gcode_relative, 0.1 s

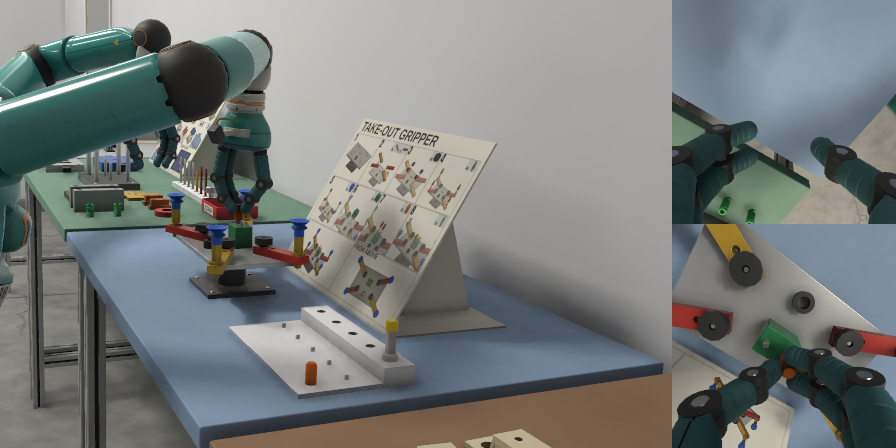R 501 -45 985, -1 5 -100, -72 70 4, 1, tips 0 -10 146, 12 8 147, -12 9 147. L 392 335 1005, 0 0 -100, -78 -63 0, 41, tips 0 30 145, 12 -29 146, -12 -29 146. Base. Camera 250 -1367 1217, 29 94 -19, 96 -29 5

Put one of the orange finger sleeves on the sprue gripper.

T1 G91 G1 X-0.1 Y0.0 Z-1.9 A0.0 B0.0 C0.0 S0.0
T2 G91 G1 X0.0 Y0.0 Z0.0 A0.0 B0.0 C0.0 S41.2
